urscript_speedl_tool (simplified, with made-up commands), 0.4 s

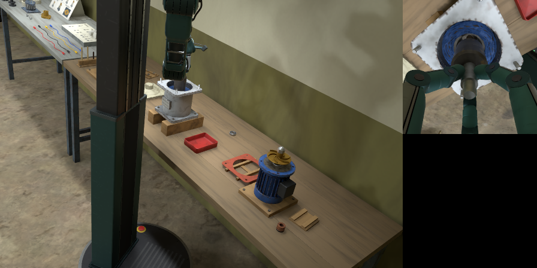R 2 698 1742, -1 100 0, -46 0 -89, 14, tips 0 -16 152, 13 7 152, -13 7 152. Base. Camera 986, 7 51 86, 99 -13 0

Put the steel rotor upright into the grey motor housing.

speedl(in_tool([0.001, 0.000, 0.096, 0.00, 0.00, 0.00]), a=5)
rq_move(193)
set_thumb([0.000, 0.000, 0.000])
set_index([0.000, 0.000, 0.000])
set_middle([0.000, 0.000, 0.000])
set_base([0.000, 0.000, 0.000])
